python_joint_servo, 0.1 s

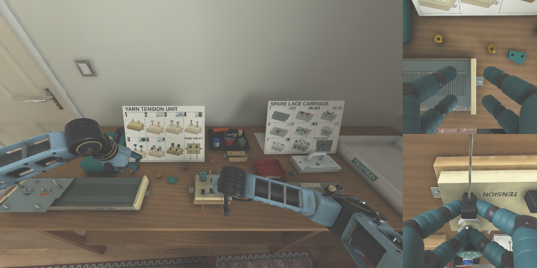R joints 48 35 -70 126 -147 99 167, 420 -79 78, 43 0 -90, 1 100 0, 9, tips 19 -13 129, 19 12 131, -19 4 130, -19 -5 130. L joints 87 76 -84 129 -105 81 -36, 447 268 184, 34 0 -94, -1 -100 -1, 27, tips 18 22 131, 19 -22 131, -19 -22 131, -19 22 131. Torso joints 682. Base. Head 0 40. Camera 138 1 598, 76 0 -65, 0 -100 0
right.servo_j([0.832, 0.610, -1.228, 2.201, -2.574, 1.722, 2.913])
right.gripper.move(0.009)
right.move_thumb(0.019, -0.013, 0.129)
right.move_index(0.019, 0.012, 0.131)
right.move_middle(-0.019, 0.004, 0.130)
right.move_ring(-0.019, -0.005, 0.130)
left.servo_j([1.522, 1.320, -1.462, 2.256, -1.830, 1.420, -0.632])
left.gripper.move(0.027)
left.move_thumb(0.018, 0.022, 0.131)
left.move_index(0.019, -0.022, 0.131)
left.move_middle(-0.019, -0.022, 0.131)
left.move_ring(-0.019, 0.022, 0.131)
torso.move(0.682)
base.move(0.000, 0.000, 0.000)
head.move(0.000, 0.699)

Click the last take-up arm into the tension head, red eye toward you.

right.servo_j([0.823, 0.609, -1.238, 2.192, -2.588, 1.708, 2.914])
right.gripper.move(0.000)
right.move_thumb(0.019, 0.013, 0.115)
right.move_index(0.019, -0.030, 0.098)
right.move_middle(-0.019, -0.033, 0.097)
right.move_ring(-0.019, 0.031, 0.098)
